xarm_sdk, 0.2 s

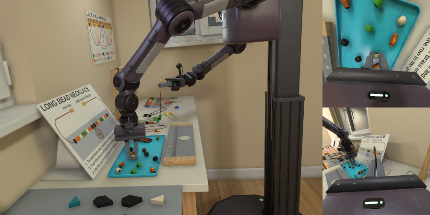R 443 -176 208, 71 71 0, 71 -71 -1, 4. L 527 276 20, 1 0 -100, 99 16 1, 16. Base. Camera 305 1141 417, 11 -96 -24, -99 -9 -8
right.set_servo_cartesian([442.9, -175.6, 208.2, -80.2, -89.5, -54.8])
right.set_gripper_position(29)
left.set_servo_cartesian([526.7, 275.5, 19.6, 179.7, 0.1, 99.0])
left.set_gripper_position(127)
base.move(0.0, 0.0, 0.0)

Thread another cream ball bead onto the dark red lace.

right.set_servo_cartesian([442.8, -175.5, 208.4, -80.1, -89.6, -54.9])
right.set_gripper_position(0)
left.set_servo_cartesian([524.7, 267.6, 39.7, 179.5, 1.7, 99.5])
left.set_gripper_position(68)
base.move(-0.1, 0.2, 0.0)
